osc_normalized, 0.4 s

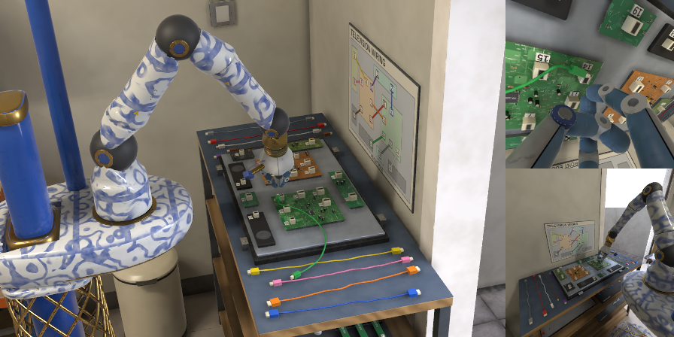R 467 53 96, 9 39 -92, 12 91 40, 11, tips 0 29 102, 6 1 146, -5 1 146. Base. Camera 124 -1533 1053, 15 86 -49, 98 -21 -6

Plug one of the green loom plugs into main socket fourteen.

[-0.031, -0.078, 0.033, 0.414, -0.032, -0.099, 1.00, 0.000, 0.000, 0.000, 0.000, 0.000, 0.000, 0.000, 0.000, 0.000, 0.000, 0.000, 0.000]
